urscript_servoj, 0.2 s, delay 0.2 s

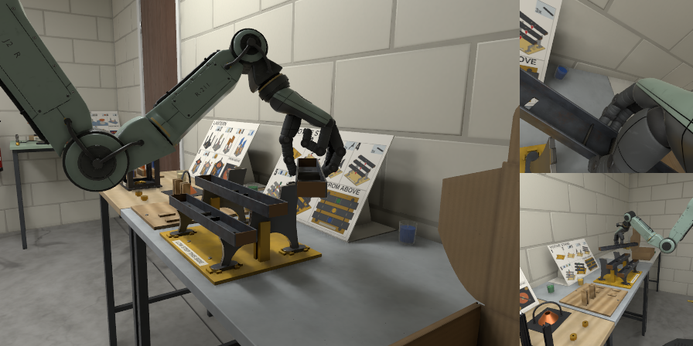R joints -3 23 108 -20 -97 24, 676 -20 203, 1 -1 -100, 87 -49 2, 45, tips 19 23 149, 31 87 150, 8 87 150, -13 52 67. Torso joints 750. Base. Camera 292 -689 329, 37 91 -18, 93 -38 1
servoj([-0.0542, 0.4005, 1.8904, -0.3418, -1.6975, 0.4119])
rq_move(156)
set_thumb([0.019, 0.023, 0.149])
set_index([0.031, 0.087, 0.150])
set_middle([0.008, 0.087, 0.150])
set_ring([-0.013, 0.052, 0.067])
set_torso([0.750])
set_base([0.000, 0.000, 0.0000])

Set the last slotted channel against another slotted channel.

servoj([-0.1326, 0.3666, 1.9687, -0.2183, -1.7003, 0.2477])
rq_move(188)
set_thumb([0.022, 0.054, 0.141])
set_index([0.029, 0.072, 0.147])
set_middle([0.007, 0.073, 0.145])
set_base([0.000, 0.000, -0.0001])
